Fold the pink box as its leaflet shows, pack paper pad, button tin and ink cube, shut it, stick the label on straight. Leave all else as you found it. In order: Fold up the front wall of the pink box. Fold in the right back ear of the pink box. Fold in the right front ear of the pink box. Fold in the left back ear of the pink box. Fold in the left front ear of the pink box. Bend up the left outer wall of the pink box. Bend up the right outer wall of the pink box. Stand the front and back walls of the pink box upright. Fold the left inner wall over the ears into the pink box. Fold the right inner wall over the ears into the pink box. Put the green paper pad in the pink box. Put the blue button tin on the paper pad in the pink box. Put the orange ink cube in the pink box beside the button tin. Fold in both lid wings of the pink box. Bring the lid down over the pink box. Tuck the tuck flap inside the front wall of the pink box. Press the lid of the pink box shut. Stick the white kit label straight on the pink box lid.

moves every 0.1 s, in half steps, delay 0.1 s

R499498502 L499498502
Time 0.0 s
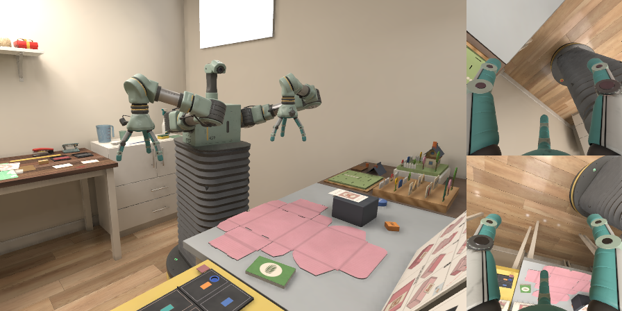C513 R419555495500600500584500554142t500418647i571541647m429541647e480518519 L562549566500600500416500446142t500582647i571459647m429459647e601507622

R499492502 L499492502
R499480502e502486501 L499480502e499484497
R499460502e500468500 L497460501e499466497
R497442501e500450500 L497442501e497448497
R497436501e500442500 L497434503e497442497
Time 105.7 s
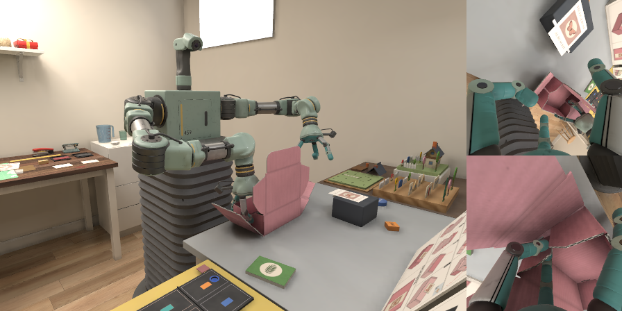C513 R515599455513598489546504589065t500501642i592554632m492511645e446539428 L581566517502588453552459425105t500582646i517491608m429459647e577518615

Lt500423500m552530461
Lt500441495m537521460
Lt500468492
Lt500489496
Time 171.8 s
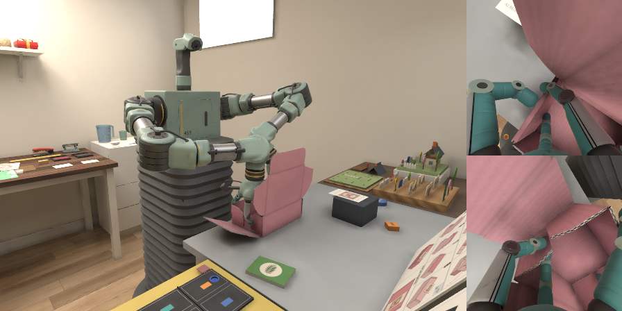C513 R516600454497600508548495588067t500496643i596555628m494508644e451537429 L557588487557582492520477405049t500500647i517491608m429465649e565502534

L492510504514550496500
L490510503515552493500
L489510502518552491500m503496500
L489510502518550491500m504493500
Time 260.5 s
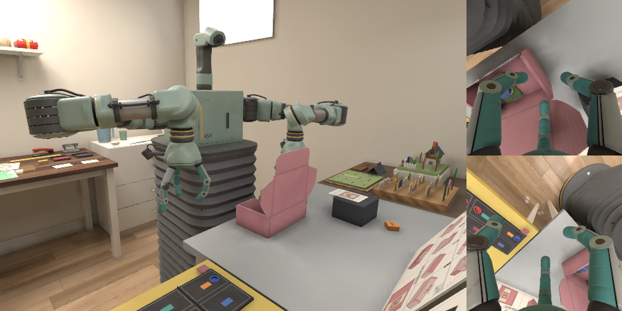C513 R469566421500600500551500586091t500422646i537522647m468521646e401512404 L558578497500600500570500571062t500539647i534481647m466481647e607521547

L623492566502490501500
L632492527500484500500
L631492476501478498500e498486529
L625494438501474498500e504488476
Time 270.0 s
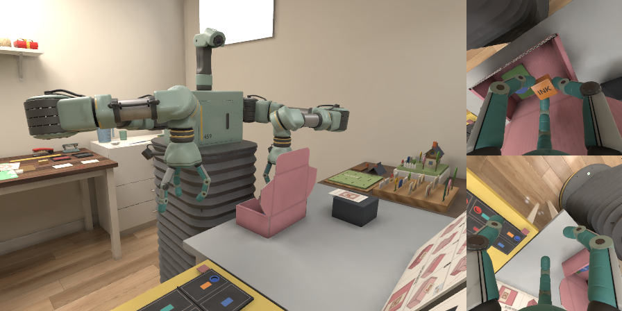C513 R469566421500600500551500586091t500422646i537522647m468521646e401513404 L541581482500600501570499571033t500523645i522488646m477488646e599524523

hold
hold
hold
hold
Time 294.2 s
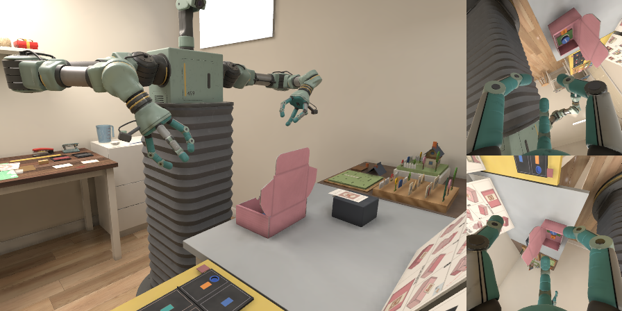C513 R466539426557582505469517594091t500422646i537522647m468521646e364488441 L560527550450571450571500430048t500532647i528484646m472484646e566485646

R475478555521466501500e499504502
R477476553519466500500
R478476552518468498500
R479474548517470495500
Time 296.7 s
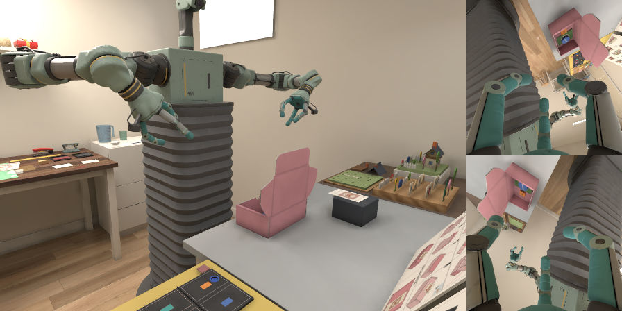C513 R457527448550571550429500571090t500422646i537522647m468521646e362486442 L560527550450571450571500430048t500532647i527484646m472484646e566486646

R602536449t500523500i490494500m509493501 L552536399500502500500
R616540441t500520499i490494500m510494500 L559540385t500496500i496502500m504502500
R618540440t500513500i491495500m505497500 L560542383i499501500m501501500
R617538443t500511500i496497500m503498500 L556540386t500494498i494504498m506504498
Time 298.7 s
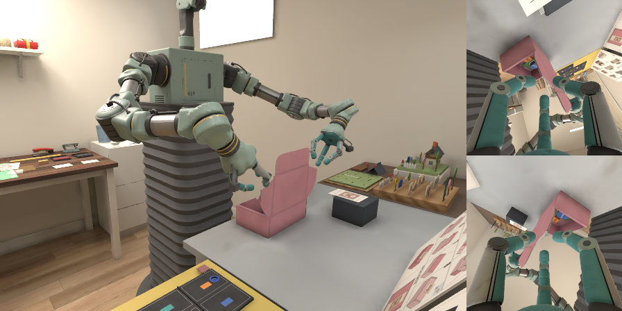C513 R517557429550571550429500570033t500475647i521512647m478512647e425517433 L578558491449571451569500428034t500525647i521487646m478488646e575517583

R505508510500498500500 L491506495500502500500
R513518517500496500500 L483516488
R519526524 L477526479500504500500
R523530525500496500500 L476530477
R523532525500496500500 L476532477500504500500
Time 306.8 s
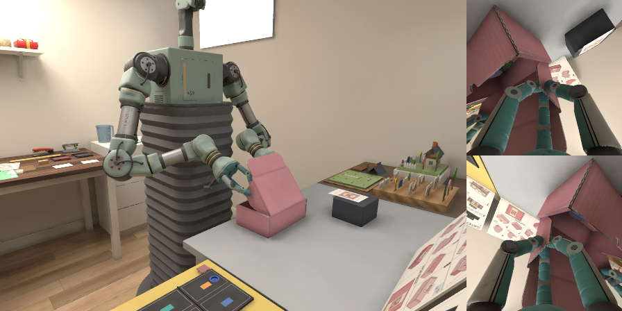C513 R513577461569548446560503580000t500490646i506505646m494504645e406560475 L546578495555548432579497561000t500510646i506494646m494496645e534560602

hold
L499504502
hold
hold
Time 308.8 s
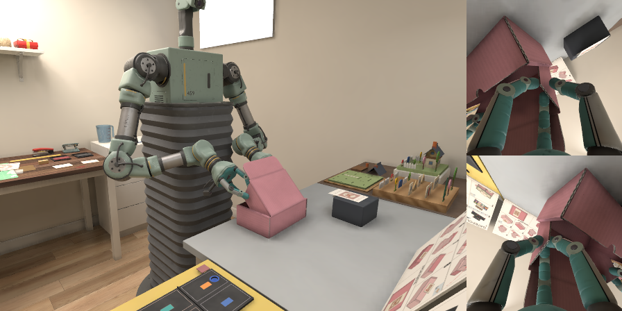C513 R512580462569545443563502578000t500490647i506505646m494504645e404561478 L544578499558546432577497564019t500518646i515491646m485491646e529562606

L497420577507512498500
L514420558518532498500
L522430533531554496500e637412531
L524440510539568497500
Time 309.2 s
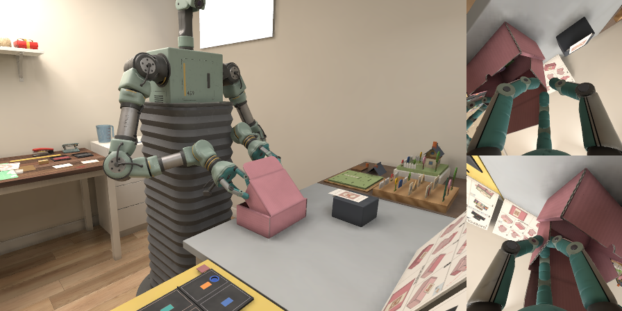C513 R512580462569545443563502578000t500490647i506505646m494504645e405561478 L542569509554548431580495559019t500518646i515491646m485491646e533559613

L522452497544574496500
L518458489546576497500
L517460487546578497500
L515460486546578497500
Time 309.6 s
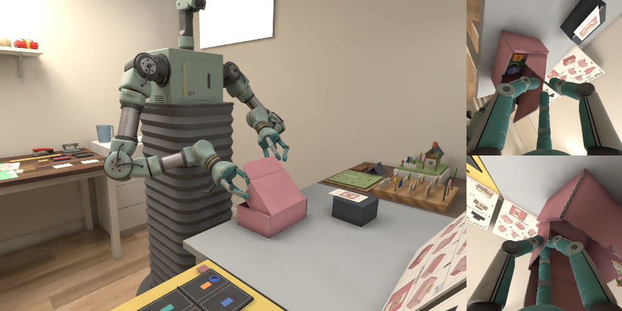C513 R513580462569545443563502578000t500490647i506505646m494504645e405562478 L545561509529562427596483524019t500518646i515491646m485491646e557541613

L516460484545578499500
L516460484545578499500
L515460482545578499500
L514458479545578499500
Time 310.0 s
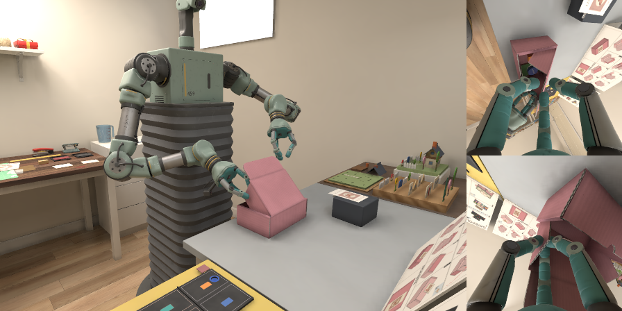C513 R512580462569545443563502578000t500490647i506505646m494504645e405562478 L548556507502579439596481478019t500518646i515491646m485491646e573521607

L508464482539566499500
L504474489525544500500
L499484496
hold
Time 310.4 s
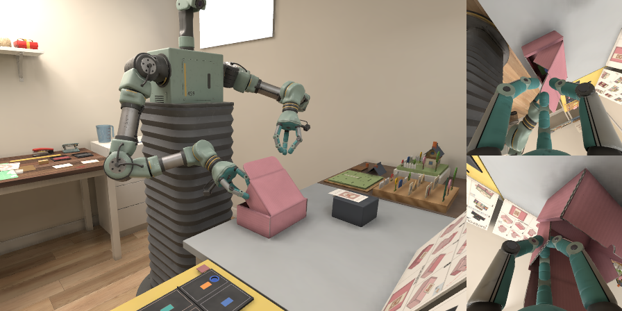C513 R512580462569545443563502578000t500490647i506505646m494504645e404562478 L550552504484590459581488442019t500518646i515491646m485491646e579509595

hold
hold
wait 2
Rt501510495m509492494
L496500499
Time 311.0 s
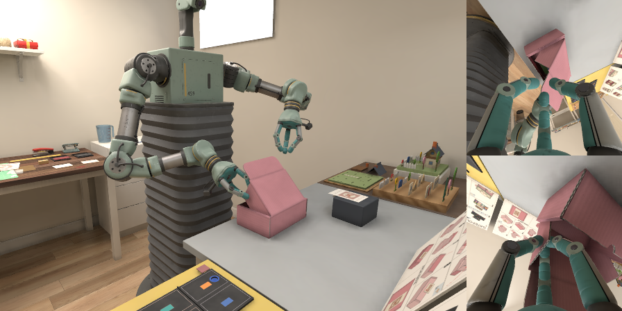C513 R512580462569545443563502578000t500490647i506505646m494504645e404562478 L550551504482591462579490439019t500518646i515491646m485491646e580507593

hold
hold
L498498499
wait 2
L497510465504504499500t500495500i496502500m504502500
L495524428511508500500
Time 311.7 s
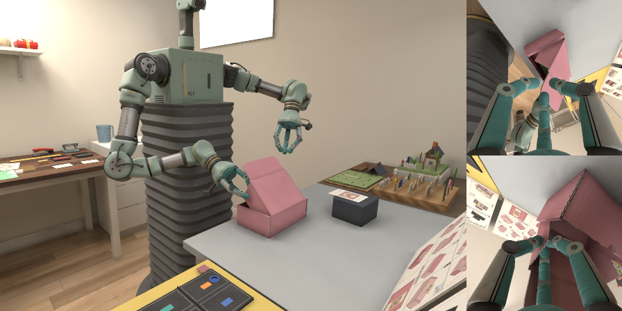C513 R512580462569545443563502578000t500490647i506505646m494504646e404562478 L549551504482591462579490439019t500518646i515491646m485491646e580508593

L494536396515510501500t500495500i496503500
R498500499500500500500 L491540385516512501500t500495500i496503500m504502500
L490540382516512501500t500495500i496503500m504502500
L487542385515512499500t500495500i496502500m504502500
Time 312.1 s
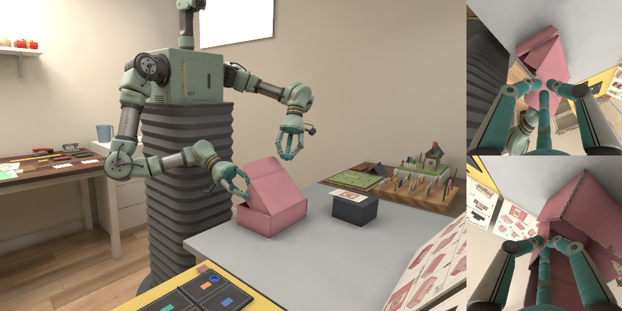C513 R512580462569545443563502578000t500490647i506505646m494504646e404562478 L549556491480593468576494435009t500512646i511494647m489493646e578510577

L470548405513508500500t500495500i495502500m504503500e450524381
L451556428509506499500t500495500i495503500m504503500
L439558462m504503500
L443552489t500496498i495503497m504503498
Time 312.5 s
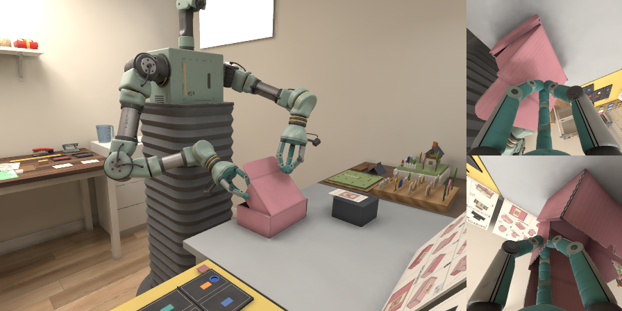C513 R512580462569545443563502578000t500490647i506505646m494504646e404562478 L545564475478595477572500431000t500507647i507495648m492495647e571512558

L459534503t500494497i493505496m506504496
hold
Lm506504497
hold
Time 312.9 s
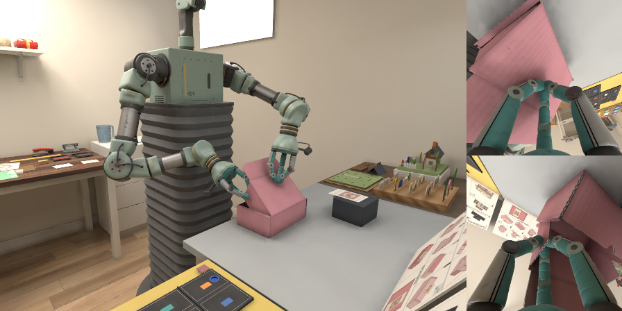C513 R512580462569545443563503578000t500490647i506505646m495504645e404562478 L538570474479595478572500431000t500507648i506497647m493496647e567517555

Li494503497
Lm506503497
Rt501508496i492495495m506493495 Lt500495497i494502497
Rt500503499i497498499m502498499
Rt500499500i501500500m499500500
Rt500498500i502501500m498501500
Rt500497500i503501500m497502500
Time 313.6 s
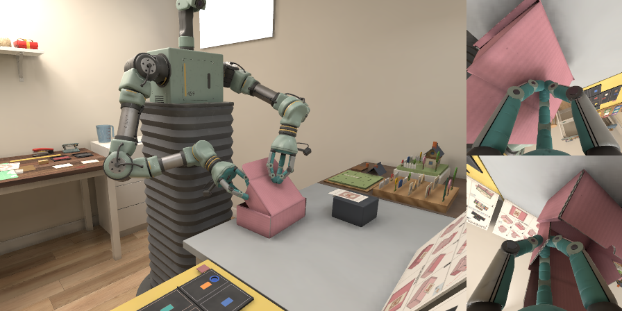C513 R512580462569545443563503578003t500488647i507506647m494505646e404562478 L538570474479595478572500431000t500507647i506497647m493496647e567517555

Rt500496500i503502500m496502500 Lt500495497i495501497
Rt500493499i507503499m492504500
Rt500496500i506503500m493503501 L497500503
Rt500498500 Lt500496498
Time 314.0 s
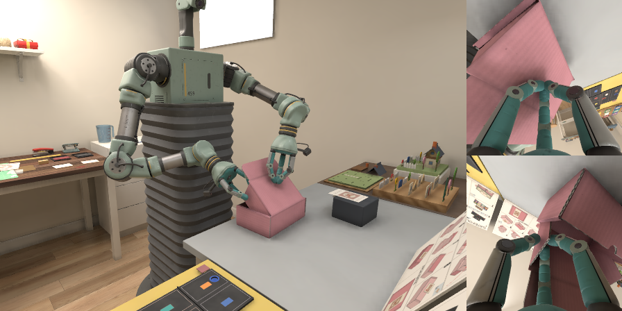C513 R512580462569545443563502578014t500483647i512508646m488507646e404562478 L538571474479595478572500431000t500507647i506497647m493496647e567517555

hold
Ri501500500
hold
R496496505
R479484518
R458472534499498502500 Li495501498
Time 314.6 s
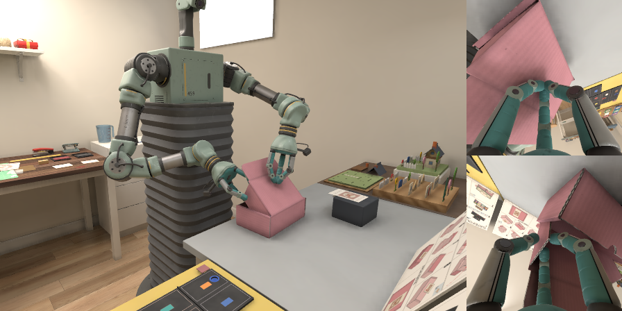C513 R512580462569545443563503578019t500482647i515509647m485509646e404562478 L538571474479595478572500430000t500507647i506497647m493496647e567517555

R445466542496490511500
R443468542492480523500 Lt500497498
R451476532488470536500
R461484522485462543500
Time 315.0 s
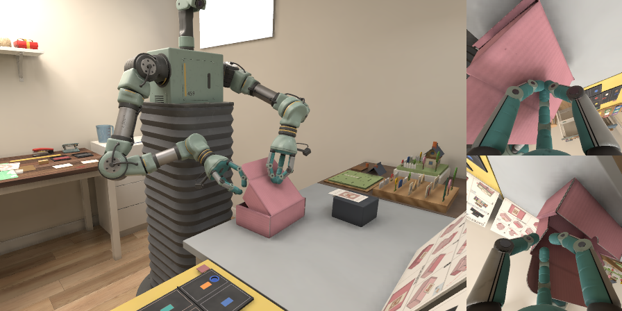C513 R505576468569549446558508581019t500482647i515509647m485509647e399561479 L538571474478595478572500430000t500508647i506497647m493496647e567517555

R469488517483458549500 Lm505503497
R472490514482454551500 Lt500496498
R471490515484454554500e525468439
R473490518484452554500 L499500504
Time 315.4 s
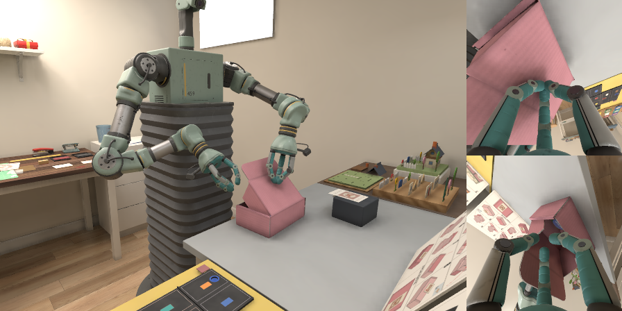C513 R499574471565562456534528590019t500482647i515509647m485509647e399557472 L538571474478595478572500430000t500508647i506497647m493497647e567517555

R476490519485452554500 L493504508i496500498
R479490523487450555500 L489510513
R488488528491450556500 L484516516i496500498
R496486535495448557500 L484516516
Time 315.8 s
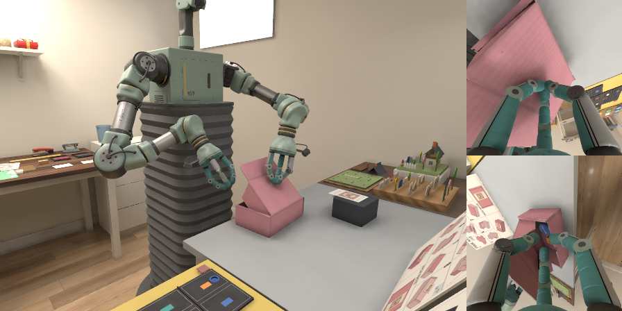C513 R495574474555577467500540592019t500482647i515509647m485509647e404553464 L537572475479595478572500430000t500508647i506497647m493497647e567518556

R514486545503446558500e623474464 L487512512
R530484555509446558500e644452451
R540482561515444560500e663416434 L496502505
R545480564517446561500e668398438 Lt500497498
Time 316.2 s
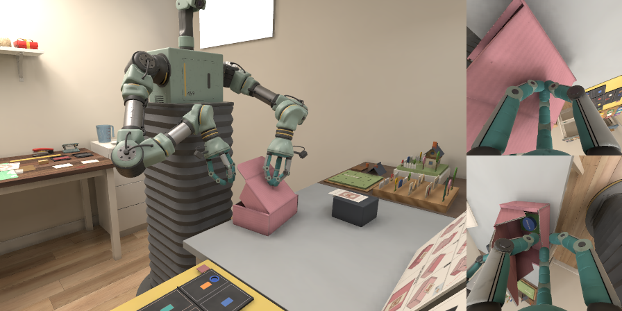C513 R497573481536591481463533587019t500482647i515509647m485509647e421550458 L535574476479595478572500430000t500508647i506497646m493497647e567519557

R545478564519446562500e664392453
R543480564519450560500e653396475
R532482549517464544500e610422487
R517488529510480527500 Lm505502497
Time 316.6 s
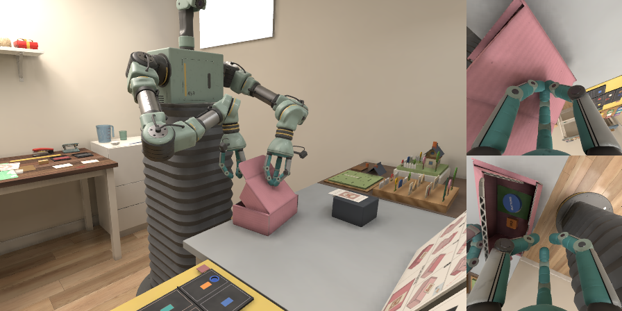C513 R504570491508600497433508573019t500482647i515509647m485509647e446534450 L535574476479595478572500430000t500509647i505497646m493497647e567519557

Rt500499499 Li497499499
Lm505502497
hold
hold
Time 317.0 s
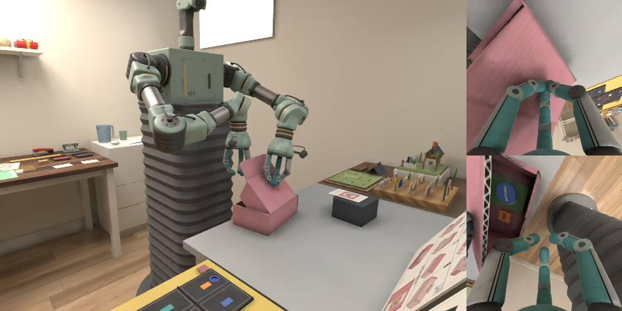C513 R505569493501600500428501570019t500483646i515509647m485509647e454528449 L536573476479595478572500431000t500509647i505498646m493498647e567519557

R500484506502498501500t500502501i496498500m503498500 L496496505500490500500
R500472511502496501500t500503501i496497500m504497500 L494492506500482500500t500497498
R507460509500490500500t500504501i496497500m504497500 L491486507500478500500i498498499m504502498
R513458505500484500500t500501500i499499500m501499500 L489484509500480500500
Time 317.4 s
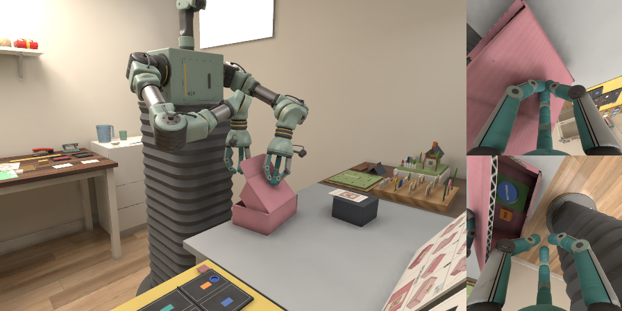C513 R506567494500600500427500569013t500485647i512507647m488507647e455526448 L535573476480595477575500434000t500509646i506498646m493498647e567519558

R519458500500480500500t500504498i494497497m505497497 L485482507500486500500
R520460496500480500500t500507497i490495495m510495495 L483484507
R516470497500486500500t500508496i489494494m511494494 L485488506500496500500
L490494503
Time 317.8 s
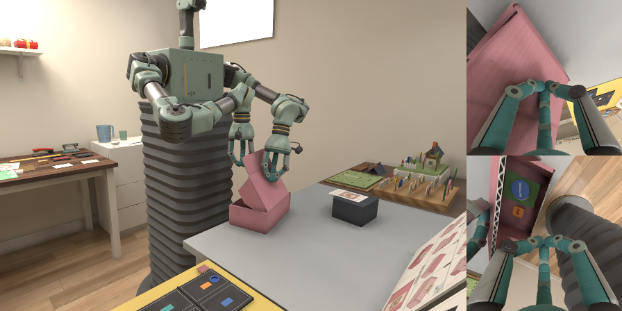C513 R509561493501600500420501561000t500491644i506503644m494503644e460520447 L534570478482595475580500440000t500509646i506497646m493497647e568518558

R502492501500496500500t500502499i496498498m504498498
Rt500498501i500500501m500501501 Lm504502498
hold
Rt500499500i499500500m501500500
Rt500498502i503502502m497502502
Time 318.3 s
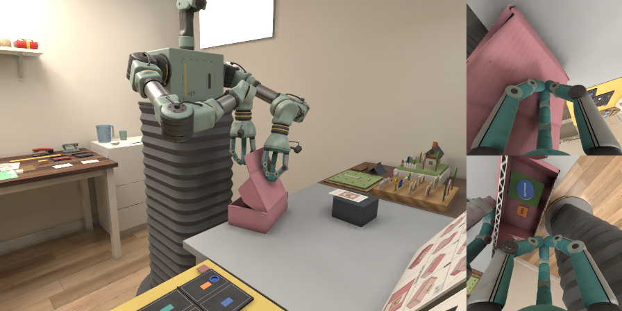C513 R509560493501600500419501559001t500490645i507504645m493504645e460519447 L533570478482595475580500441000t500509646i506497646m493497647e568518558

R497502501i503502501 L493500502i496499499m505502498
R497508503t500497502 L493504502
R494514504 L491506501
R492518506500502500500e490528511 L491508501
R492520506 L492510499499502502500
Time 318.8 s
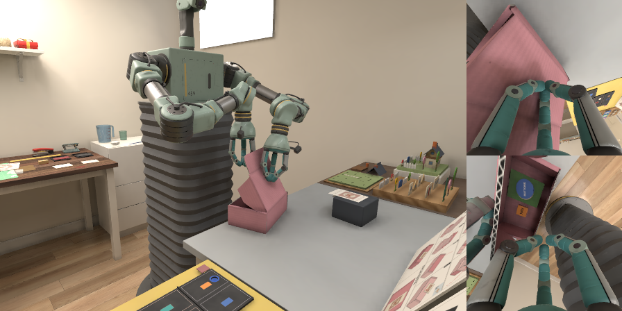C513 R509561494501600500419501559007t500488647i510506646m490506647e460520447 L533571478482595475580500441000t500509646i506497646m493497647e568518558

R490522505 L492512499t500496498
R492522506500502500500 L494512500
R492522506t500500501 L494514500500502500500
R492522506500502500500t500501500 L494512500i497499499
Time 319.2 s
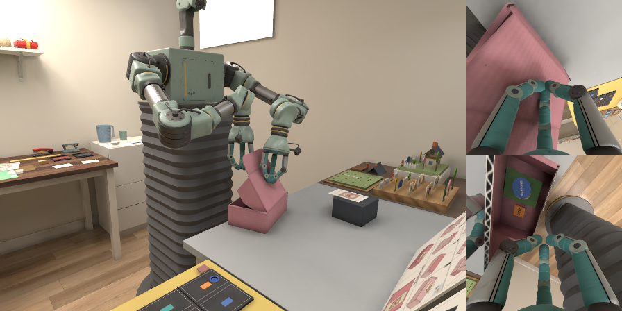C513 R508565495501600500420501560008t500488647i510506646m490506647e458524449 L533572477481595475580500440000t500509646i506497646m493497647e568519558

R492522506 L494512500
R494520504 L496512501
R496516505 L496510501t500497498
R497510503 L495508502i497498499
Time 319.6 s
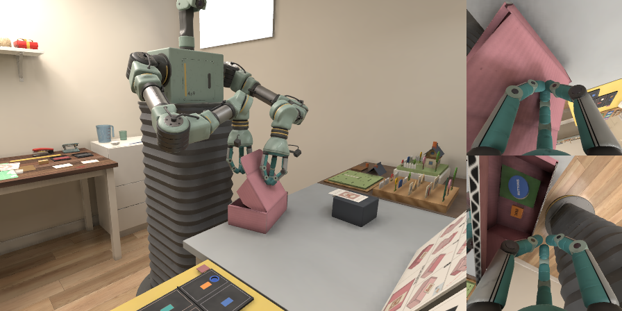C513 R507569495501600500421501561007t500489647i510506646m490506647e457528450 L533573477481595476579500439000t500509646i506498645m493498647e567520558

Rt500500499 L495506502
Lm504502497
hold
R498498499501502503500 Li498498500
Rt500499500
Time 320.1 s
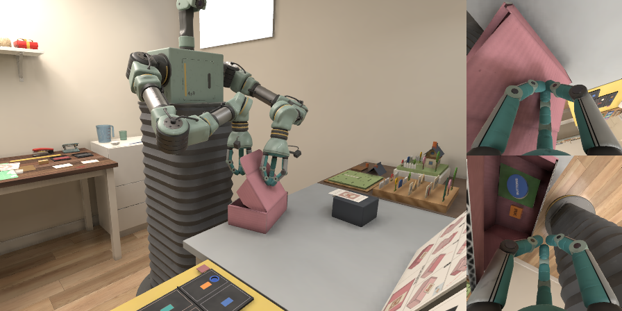C513 R507570496501600500421501561007t500489646i510506646m490506647e456529451 L533574477481595475579500439000t500509646i505498645m493498646e567520558

hold
hold
R478484507500500500500t500494501i504502501m496503500
R461468514501498496500t500487501i509505501m491505500 Li498497500
R454450510504492482500t500487500i508505500e467490474
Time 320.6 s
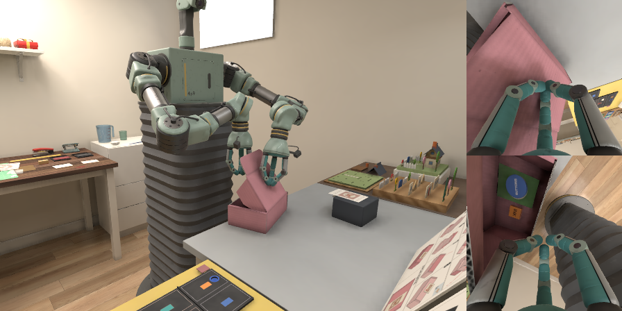C513 R507570496501600500421500561009t500487646i511506646m489506647e456529450 L533574477481595476579500439000t500509646i505498645m493498646e567520558

R460438499507484468500t500490500e441508475
R474430483509478455500t500498500e413536482 Lm504502498
R488428473510476446500t500502500m499501500 Lt500497499
R499430466511474443500t500504500
